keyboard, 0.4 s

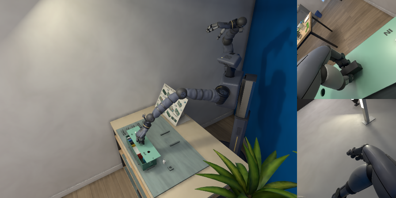R 490 393 1514, -62 73 29, -78 -60 -16, 96, tips 15 -12 123, 21 106 124, 4 106 125, -13 107 122, -28 104 102. L -162 1083 1071, 4 100 -8, 89 0 46, 8, tips 16 -34 124, 24 -57 125, 7 -57 125, -10 -42 56, -22 -41 51. Base. Camera 1219, -5 53 84, 100 10 0

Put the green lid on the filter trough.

L> a21 f6 s11 x8
